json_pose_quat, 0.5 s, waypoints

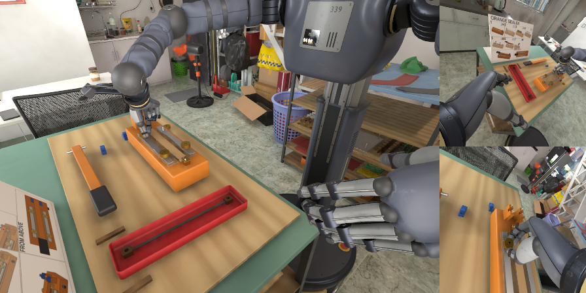R 556 -270 96, -1 -1 -100, -50 -86 1, 13, tips 12 32 123, 22 63 126, 5 56 122, -10 43 56, -22 42 51. L 515 298 256, -36 -74 -57, -93 31 18, 96, tips 15 12 123, 21 -106 124, 4 -106 125, -13 -107 122, -28 -104 102. Base. Camera 766 371 441, -51 -67 -54, -78 63 -3
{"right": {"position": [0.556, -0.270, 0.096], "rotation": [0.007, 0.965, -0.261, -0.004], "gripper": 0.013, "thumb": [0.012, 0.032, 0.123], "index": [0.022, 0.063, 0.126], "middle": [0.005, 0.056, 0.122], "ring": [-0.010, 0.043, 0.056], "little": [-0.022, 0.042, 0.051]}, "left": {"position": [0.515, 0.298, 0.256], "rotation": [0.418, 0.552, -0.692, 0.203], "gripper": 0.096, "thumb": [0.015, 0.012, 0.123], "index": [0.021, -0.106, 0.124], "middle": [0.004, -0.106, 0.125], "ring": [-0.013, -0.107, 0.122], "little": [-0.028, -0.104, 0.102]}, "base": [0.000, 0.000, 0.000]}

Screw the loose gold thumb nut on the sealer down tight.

{"right": {"position": [0.558, -0.271, 0.096], "rotation": [0.006, 0.966, -0.260, -0.003], "gripper": 0.017, "thumb": [0.013, 0.029, 0.123], "index": [0.023, 0.067, 0.126], "middle": [0.005, 0.058, 0.123], "little": [-0.021, 0.041, 0.051]}, "left": {"position": [0.517, 0.297, 0.255], "rotation": [0.419, 0.552, -0.692, 0.202]}}
